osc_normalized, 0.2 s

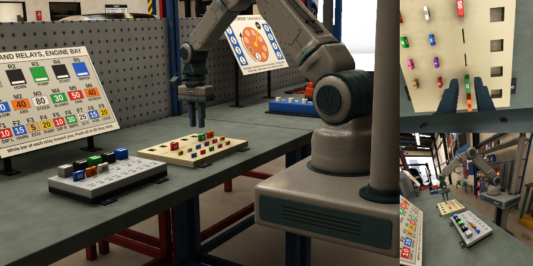R 603 -163 933, -1 0 -100, 100 -2 -1, 24. Base. Camera -342 1062 1247, 59 -78 -22, -80 -60 -4

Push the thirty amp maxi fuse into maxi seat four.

[0.006, -0.078, -0.066, 0.000, 0.000, 0.000, 0.57, 0.000, 0.000, 0.000]
